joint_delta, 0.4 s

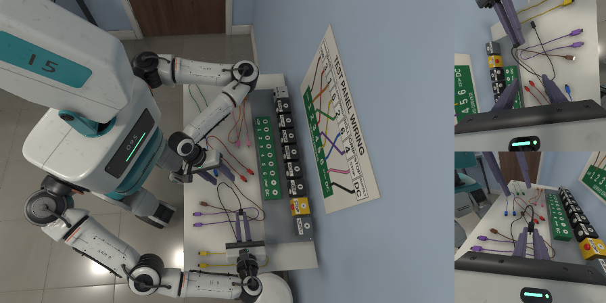R joints 68 13 -69 34 -56 93 -103, 511 -14 121, -42 76 -50, 87 49 0, 15. L joints 88 26 -94 134 -123 99 44, 394 73 174, 51 2 -86, -76 -45 -47, 65. Torso joints 333. Base. Camera 503 -131 1069, -15 33 -93, 90 43 1

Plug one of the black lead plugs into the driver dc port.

R503506501512501499509485 L515441461475425512915500 T495 B500500500
